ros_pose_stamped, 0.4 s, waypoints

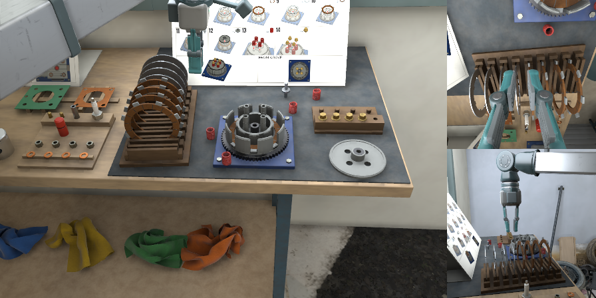R 729 -386 150, -1 7 -100, -100 -2 1, 15. Base. Camera -12 -528 581, 74 10 -66, 9 -99 -5
pose: {position: {x: 0.7294, y: -0.3862, z: 0.1497}, orientation: {x: -0.713, y: 0.700, z: 0.029, w: 0.022}}
gripper: {position: 0.0154}
base: {forward: 0.0000, left: 0.0000, turn_left: 0.000}

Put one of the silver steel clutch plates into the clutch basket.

pose: {position: {x: 0.7386, y: -0.3151, z: 0.1444}, orientation: {x: -0.723, y: 0.684, z: 0.072, w: 0.066}}
base: {forward: -0.0001, left: 0.0000, turn_left: 0.000}
